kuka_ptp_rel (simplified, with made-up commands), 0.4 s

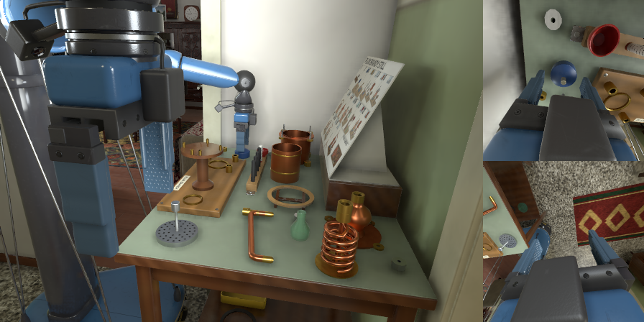R joints 39 27 80 0 -108 -39, 478 -541 1042, 0 0 -100, 0 -100 0, 94. L joints 17 2 76 0 -79 -17, 420 317 825, 0 0 -100, 0 -100 0, 72. Torso joints 845. Base. Camera 613 -764 1176, -17 92 -35, 98 19 2

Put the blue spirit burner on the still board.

L: PTP_REL {A1 0.01, A2 1.36, A3 -5.63, A4 0.00, A5 4.28, A6 -0.01}
